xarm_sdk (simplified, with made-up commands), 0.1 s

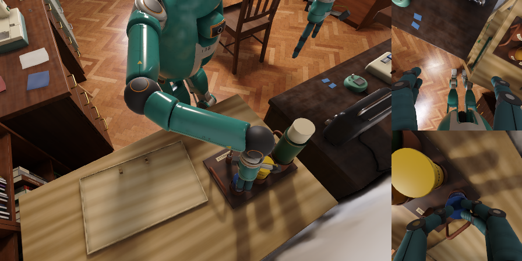R 560 -410 110, 2 0 -100, 44 -90 1, 12, tips 0 -14 143, 12 16 145, -12 15 145. L 489 82 290, 0 -1 -100, 0 -100 1, 126, tips 0 75 145, 12 -74 147, -12 -74 147. Base. Camera 588 -661 742, -35 41 -84, 79 61 -3
right.set_servo_cartesian([560.4, -409.9, 110.1, 179.5, -1.3, 26.2])
right.set_gripper_position(83)
right.move_thumb(0.0, -14.2, 143.4)
right.move_index(11.5, 15.7, 145.3)
right.move_middle(-11.5, 14.6, 144.9)
left.set_servo_cartesian([488.5, 81.9, 290.0, 179.6, 0.1, 0.1])
left.set_gripper_position(850)
left.move_thumb(0.0, 75.1, 145.4)
left.move_index(11.5, -74.1, 146.5)
left.move_middle(-11.5, -74.1, 146.5)
base.move(0.0, 0.0, 0.0)

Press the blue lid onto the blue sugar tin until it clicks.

right.set_servo_cartesian([560.4, -409.9, 106.1, 179.5, -1.1, 26.3])
right.set_gripper_position(328)
right.move_thumb(0.0, -36.2, 148.4)
right.move_index(11.5, 29.7, 149.3)
right.move_middle(-11.5, 32.6, 149.9)
left.set_servo_cartesian([490.7, 80.7, 290.7, 179.7, 0.0, 0.1])
base.move(-0.1, -0.1, 0.0)
